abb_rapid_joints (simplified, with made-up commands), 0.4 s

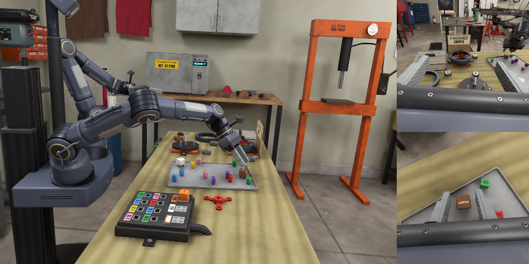R joints 8 57 40 65 87 -67 77, 720 -199 73, 55 -34 -76, -51 -86 1, 41. L joints 44 -29 -1 140 89 60 49, 361 273 265, 94 -34 -7, -35 -94 -6, 110. Torso joints 409. Base. Camera 411 -1292 472, 11 96 -25, 99 -10 5
T_ROB_R: MoveAbsJ [7.9,57.4,39.6,64.5,87.2,-66.9,77.4], v10, fine, tool0;
T_ROB_R: g_MoveTo 40.6;
T_ROB_L: MoveAbsJ [44.1,-28.9,-0.5,140.1,89.4,60.3,49.0], v10, fine, tool0;
T_ROB_L: g_MoveTo 110.0;
Set_torso [409.4];
Set_base [0.0,0.0,0.0];

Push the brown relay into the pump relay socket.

T_ROB_R: MoveAbsJ [7.6,58.4,39.3,64.0,86.6,-66.3,78.1], v20, fine, tool0;
T_ROB_L: MoveAbsJ [44.1,-28.9,-0.6,140.1,89.4,60.4,49.0], v10, fine, tool0;
